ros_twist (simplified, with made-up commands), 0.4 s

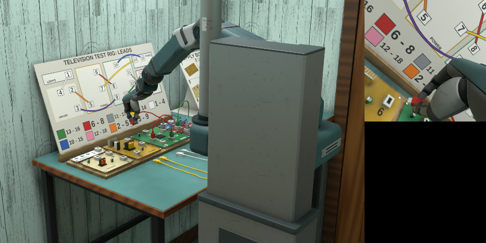R 240 745 102, 13 6 -99, 10 99 8, 2, tips 15 35 125, 16 58 126, 7 45 63. Base. Camera -1073 -563 698, 74 60 -31, 63 -78 0

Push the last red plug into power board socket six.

twist: {linear: {x: -0.008, y: 0.013, z: -0.079}, angular: {x: 0.00, y: -0.01, z: 0.02}}
gripper: {position: 0.000}
thumb: {thumb_x: 0.000, thumb_y: 0.000, thumb_z: 0.000}
index: {index_x: 0.000, index_y: 0.000, index_z: 0.000}
middle: {middle_x: 0.000, middle_y: 0.000, middle_z: 0.000}
cmd_vel: {linear: {x: 0.000, y: 0.000}, angular: {z: 0.000}}
